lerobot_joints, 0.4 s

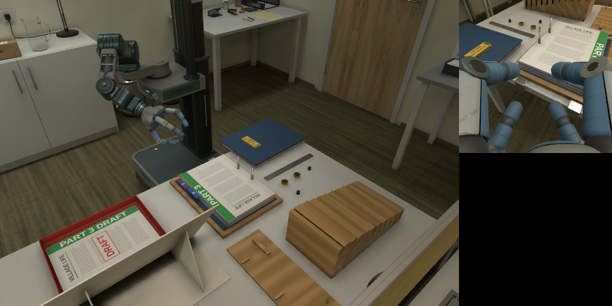R joints -8 -48 57 75 -55 2 98, 308 641 885, -45 79 -40, 76 10 -65, 63, tips 0 -41 158, 41 0 158, 0 41 157, -41 0 157. Torso joints 509. Base. Camera 831 1638 1597, -49 -64 -59, -79 62 -1
{"j1.pos": -8.1, "j2.pos": -48.0, "j3.pos": 57.0, "j4.pos": 74.7, "j5.pos": -55.1, "j6.pos": 1.8, "j7.pos": 98.5, "grip.pos": 40, "thumb_x.pos": 0.0, "thumb_y.pos": -41.1, "thumb_z.pos": 157.6, "index_x.pos": 41.2, "index_y.pos": 0.0, "index_z.pos": 157.7, "middle_x.pos": 0.0, "middle_y.pos": 41.3, "middle_z.pos": 157.3, "ring_x.pos": -41.1, "ring_y.pos": 0.0, "ring_z.pos": 157.4, "t1.pos": 509.2, "forward.pos": 0.0, "left.pos": 0.0, "turn_left.pos": 0.0}

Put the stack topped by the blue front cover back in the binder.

{"j1.pos": -8.1, "j2.pos": -47.9, "j3.pos": 57.0, "j4.pos": 74.7, "j5.pos": -55.2, "j6.pos": 1.9, "j7.pos": 98.4, "grip.pos": 40, "thumb_x.pos": 0.0, "thumb_y.pos": -41.8, "thumb_z.pos": 157.6, "index_x.pos": 41.3, "index_y.pos": 0.0, "index_z.pos": 157.6, "middle_x.pos": 0.0, "middle_y.pos": 41.4, "middle_z.pos": 157.3, "ring_x.pos": -41.5, "ring_y.pos": 0.0, "ring_z.pos": 157.9, "t1.pos": 509.2, "forward.pos": -116.4, "left.pos": 2.1, "turn_left.pos": -2.0}
